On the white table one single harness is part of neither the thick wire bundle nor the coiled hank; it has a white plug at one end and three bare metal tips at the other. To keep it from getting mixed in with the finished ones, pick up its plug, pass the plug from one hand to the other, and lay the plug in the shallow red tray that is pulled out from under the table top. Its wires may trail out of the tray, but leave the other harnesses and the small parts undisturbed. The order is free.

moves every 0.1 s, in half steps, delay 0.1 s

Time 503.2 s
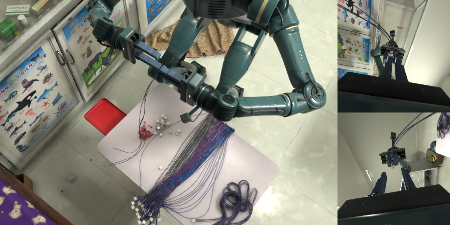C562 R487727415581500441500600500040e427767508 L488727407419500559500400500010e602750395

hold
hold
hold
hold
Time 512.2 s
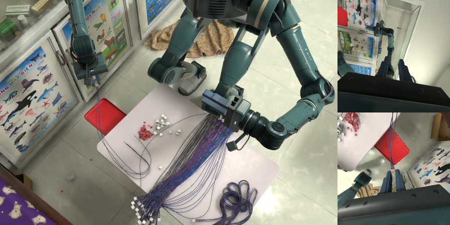C562 R424799439500600500405500468011e412733512 L518727386419500559500400500026e612756402

R489598506e508540494
R493596503500498500500e510536490
R496590501e511536488
R498574501e511532488
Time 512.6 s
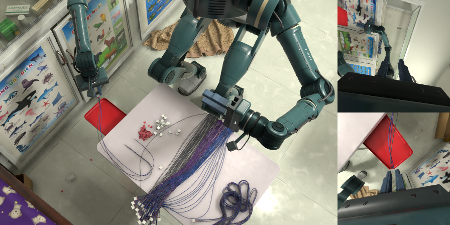C562 R422820441501600501406501465011e414741510 L518727386419500559500400500026e612756402

R500554500
R500532500
R502516499
hold
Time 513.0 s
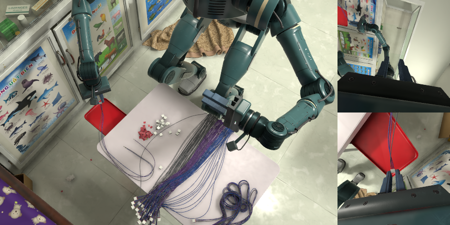C562 R422830441501600501406501465011e416745508 L518727385419500559500400500026e612756402

hold
hold
R503506500
R504516499
R504524499
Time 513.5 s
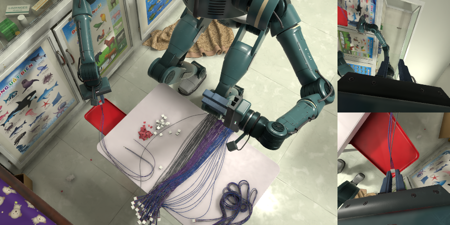C562 R422832441500600500406500465011e417746508 L518727386419500559500400500026e612756402

R507528499
R507528499
R504526499
R500518500
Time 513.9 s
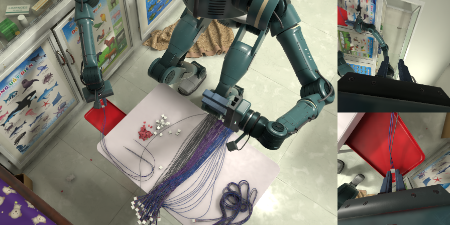C562 R423837440500600500406500465011e418749507 L518727385419500559500400500026e612756402

R500512500
hold
hold
hold
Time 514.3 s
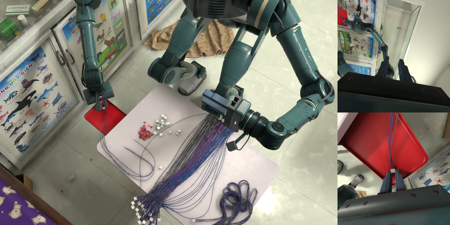C562 R424840440500600500406500465011e419750506 L518727386419500559500400500026e612756402

R500500500500500500510
hold
hold
hold
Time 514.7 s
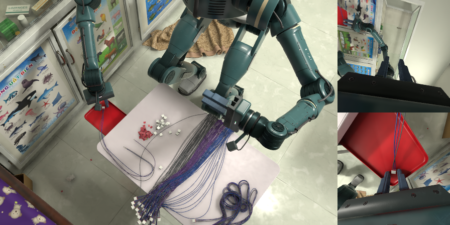C562 R424840440500600500406500465021e419750506 L518727385419500559500400500026e612756402

hold
hold
R500490500
R500474503
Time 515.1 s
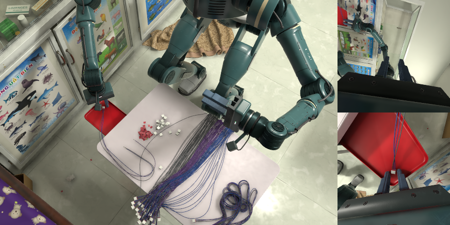C562 R424840440500600500406501465021e419750506 L518727385419500559500400500026e612756402

R496452508
R494436512
R492424519e477454532
R490420529
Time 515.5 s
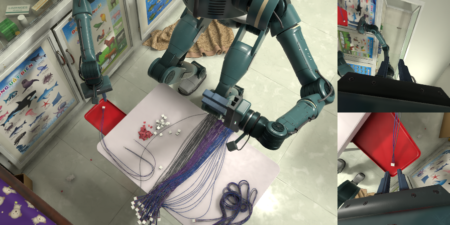C562 R423828442500600500406500465021e416746510 L518727385419500559500400500026e612756402

R488430530500500500500
R490446529
R492466522
R494480512
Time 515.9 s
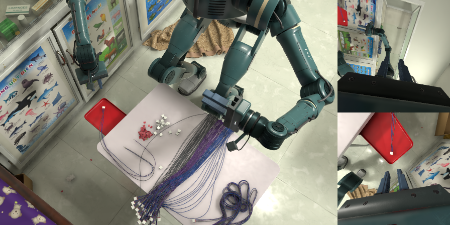C562 R421814449500600500406500465021e411737518 L518727385419500559500400500026e612756402

R498490507
hold
hold
hold
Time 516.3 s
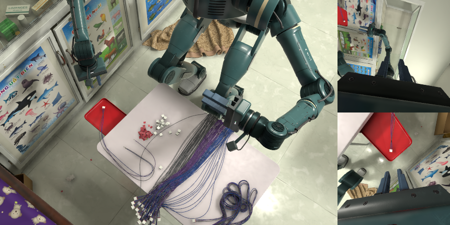C562 R420812450500600500406500465021e411736521 L518727386419500559500400500026e612756402

hold
hold
hold
hold
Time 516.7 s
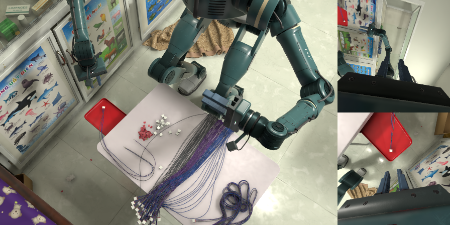C562 R420812450500600500406500465021e411736521 L518727386419500559500400500026e612756402

hold
hold
hold
hold
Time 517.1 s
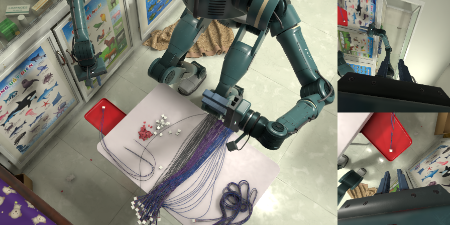C562 R420812450500600500406500465021e411736521 L518727386419500559500400500026e612756402

done
